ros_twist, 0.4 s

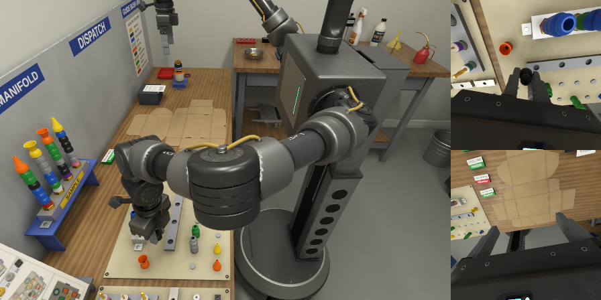R 556 -288 395, 0 0 -100, 0 -100 0, 110. L 541 353 94, 0 0 -100, -38 -92 0, 24. Base. Camera 379 735 726, -4 -76 -65, -100 4 2

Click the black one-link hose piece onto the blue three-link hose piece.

right_twist: {linear: {x: 0.000, y: 0.000, z: 0.000}, angular: {x: 0.00, y: 0.00, z: 0.00}}
right_gripper: {position: 0.110}
left_twist: {linear: {x: 0.124, y: -0.090, z: 0.135}, angular: {x: 0.00, y: 0.00, z: 0.00}}
left_gripper: {position: 0.016}
cmd_vel: {linear: {x: 0.000, y: 0.000}, angular: {z: 0.000}}
